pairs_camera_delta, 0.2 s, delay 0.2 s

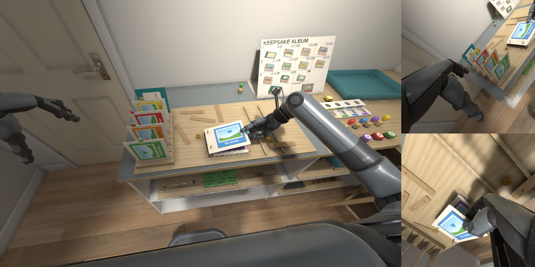R 180 -8 628, -95 28 11, 25 53 81, 0, tips 17 39 122, 24 55 124, 6 54 124, -14 42 57. L -336 4 334, -1 62 79, -21 77 -60, 96, tips 17 13 122, 29 -106 123, 6 -107 125, -18 -107 121. Base. Head -8 52. Camera 572, 0 -62 -79

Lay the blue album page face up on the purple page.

R: position x=+0 y=+7 z=+10 rotation rx=+0.0 ry=+0.0 rz=+0.0 thumb thumb_x=+3 thumb_y=+24 thumb_z=-12 index index_x=-1 index_y=-14 index_z=-7 middle middle_x=+0 middle_y=-12 middle_z=-7 ring ring_x=+0 ring_y=+0 ring_z=+0 | L: position x=+0 y=+0 z=+0 thumb thumb_x=+0 thumb_y=+0 thumb_z=+0 index index_x=+0 index_y=+0 index_z=+0 middle middle_x=+0 middle_y=+0 middle_z=+0 ring ring_x=+0 ring_y=+0 ring_z=+0 | base forward=+0 left=+0 turn_left=+0.0
